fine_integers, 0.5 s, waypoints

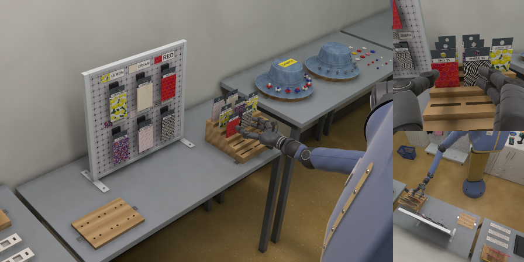R 570 -982 894, 89 -45 -5, -45 -88 -12, 85, tips 0 -55 177, 15 53 178, -15 53 178. Base. Camera 221 834 2076, 26 -79 -56, -94 -34 5
57015,-98151,89399,20252,-6148,19839,8526,0,-5471,17673,1517,5310,17810,-1517,5299,17794,0,0,0

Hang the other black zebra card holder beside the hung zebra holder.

54310,-103769,88490,20239,-6196,19777,8538,0,-5468,17679,1517,5380,17810,-1517,5286,17872,4,2,1
